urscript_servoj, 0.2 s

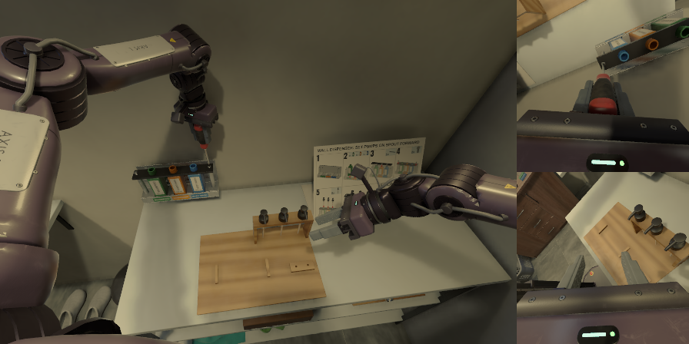R joints 103 45 -126 105 -23 33 -91, 447 -37 308, -16 73 -67, 91 -16 -38, 56. L joints 107 32 -124 54 -74 23 107, 641 350 345, 8 3 -100, 8 100 4, 29. Torso joints 920. Base. Head 16 47. Camera 133 22 810, 65 19 -73, 28 -96 0
servoj([1.7986, 0.7876, -2.1953, 1.8320, -0.3980, 0.5795, -1.5857]) # right
rq_move(126) # right
servoj([1.8647, 0.5546, -2.1676, 0.9340, -1.2927, 0.3985, 1.8754]) # left
rq_move(188) # left
set_torso([0.920])
set_base([0.000, 0.000, 0.0000])
set_head([0.2797, 0.8197])

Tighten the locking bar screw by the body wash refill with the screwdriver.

servoj([1.7981, 0.7869, -2.1952, 1.8308, -0.3979, 0.5803, -1.5858]) # right
servoj([1.9047, 0.5358, -2.2731, 0.9580, -1.2280, 0.4779, 1.4141]) # left
rq_move(255) # left
set_base([0.000, 0.000, -0.0005])
